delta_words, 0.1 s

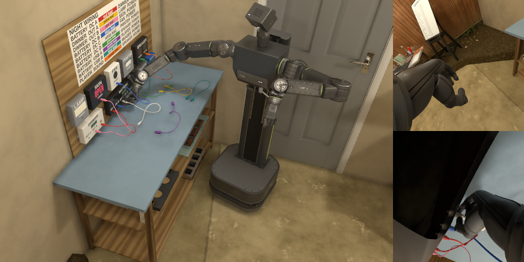R -415 1282 1812, -61 17 -78, 11 99 13, 0, tips 9 31 89, 15 48 92, 6 38 53, -8 36 47, -18 35 43. L 357 1058 1331, -14 99 3, 23 0 97, 12, tips 14 -22 91, 14 -57 91, 5 -36 62, -8 -34 56, -18 -33 50. Base. Camera 2120, 2 64 77, 100 -3 0

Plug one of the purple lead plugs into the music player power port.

R left 6 up 2 away 2 tipaway 0t509522484i506475480m500500500r500500500l500500500 L left 1 tipaway 0 open 1t500500500i500500500m499500500r500499500l500500500 B500500500
